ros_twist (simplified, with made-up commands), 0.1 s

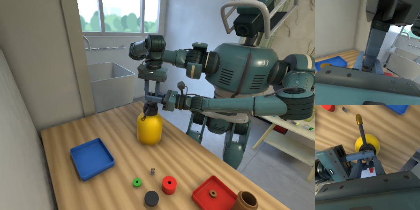R 298 -359 250, 1 0 -100, 9 -100 0, 32. L 300 -368 240, 9 -100 0, -100 -9 0, 23. Base. Camera 851 -161 534, -83 -25 -50, -33 94 7

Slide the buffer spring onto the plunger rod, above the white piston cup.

right_twist: {linear: {x: 0.111, y: 0.046, z: 0.121}, angular: {x: 0.00, y: 0.00, z: 0.00}}
right_gripper: {position: 0.032}
left_twist: {linear: {x: 0.000, y: 0.000, z: 0.000}, angular: {x: 0.00, y: 0.00, z: 0.00}}
left_gripper: {position: 0.017}
cmd_vel: {linear: {x: 0.000, y: 0.000}, angular: {z: 0.00}}
